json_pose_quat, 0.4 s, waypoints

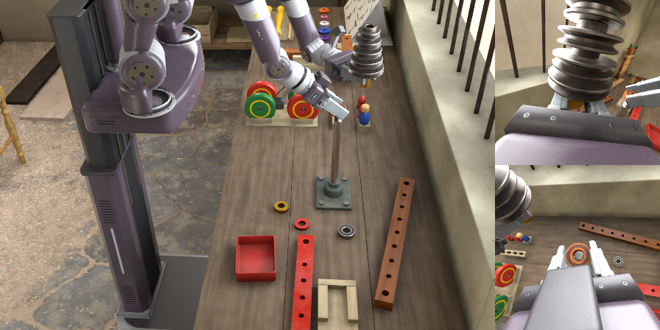R 534 -72 1098, 72 18 -67, 24 -97 0, 45. L 612 56 1122, 67 -75 0, -75 -67 0, 30. Base. Camera 447 -1319 1869, -10 79 -61, 99 9 -5
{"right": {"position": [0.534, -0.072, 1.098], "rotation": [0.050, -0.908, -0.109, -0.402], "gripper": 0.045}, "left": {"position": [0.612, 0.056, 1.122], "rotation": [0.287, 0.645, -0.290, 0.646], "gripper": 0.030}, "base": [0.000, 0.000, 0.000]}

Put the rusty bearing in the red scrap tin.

{"right": {"position": [0.518, -0.096, 1.120], "rotation": [0.042, -0.909, -0.089, -0.405], "gripper": 0.035}, "left": {"position": [0.612, 0.055, 1.126], "rotation": [0.288, 0.641, -0.289, 0.650], "gripper": 0.000}}
